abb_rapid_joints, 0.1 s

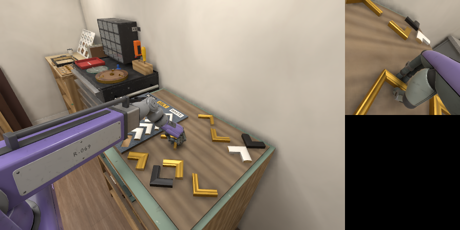R joints -23 78 53 -39 -67 79, 624 138 27, 2 -2 -100, 72 -69 3, 20, tips 15 30 121, 24 65 123, 6 65 123, -8 32 78, -18 33 70. Torso joints 693. Base. Camera 244 -320 590, 51 65 -57, 79 -61 1
MoveAbsJ [-23.3,78.3,52.5,-38.6,-66.6,79.3], vmax, fine, tool0;
g_MoveTo 19.8;
Set_thumb [15.3,30.5,121.2];
Set_index [23.7,65.2,123.0];
Set_middle [6.1,65.4,122.6];
Set_ring [-8.3,31.5,77.8];
Set_little [-18.5,32.7,70.2];
Set_torso [692.6];
Set_base [0.0,0.0,0.0];

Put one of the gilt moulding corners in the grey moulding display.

g_MoveTo 12.5;
Set_thumb [16.3,36.5,122.2];
Set_index [21.7,59.2,122.0];
Set_middle [4.1,58.4,122.6];
Set_ring [-8.3,31.5,77.6];
Set_little [-18.3,33.0,70.6];
Set_base [0.1,0.0,0.0];
